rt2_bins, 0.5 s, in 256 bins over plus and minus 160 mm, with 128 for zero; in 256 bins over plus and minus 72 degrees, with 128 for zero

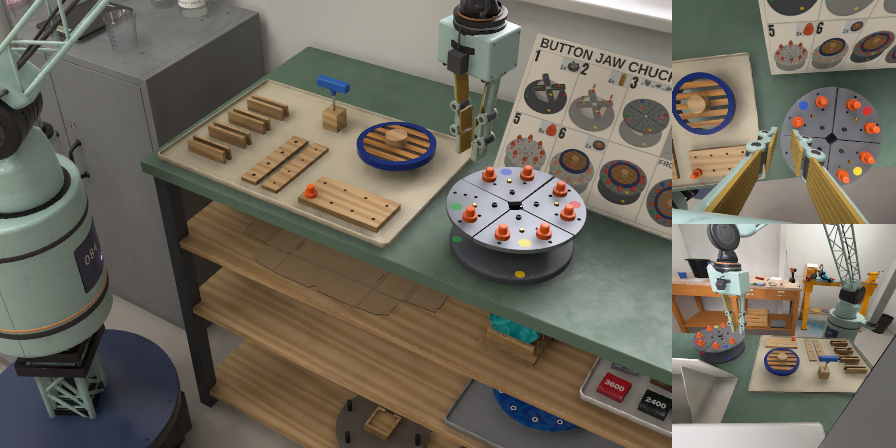R 920 9 172, 1 0 -100, 70 -71 0, 26. Base. Camera 778 -1314 1025, -7 78 -62, 100 6 -4

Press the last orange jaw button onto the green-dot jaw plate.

0 41 139 111 128 128 128 217 128 128 128
